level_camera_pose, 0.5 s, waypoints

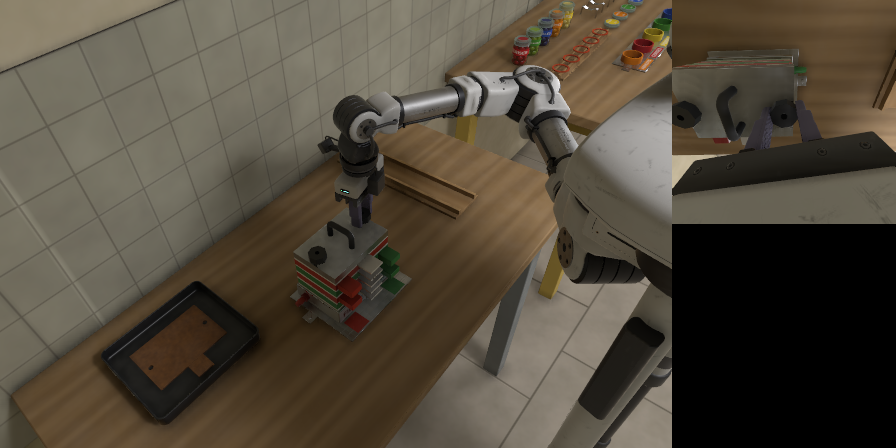R 2 696 727, 0 100 0, 50 0 87, 32. Base. Camera 856, -5 70 71, 100 7 0
R500674432500600500550500587032 B500500500

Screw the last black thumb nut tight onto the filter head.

R500674432500600500599500490022
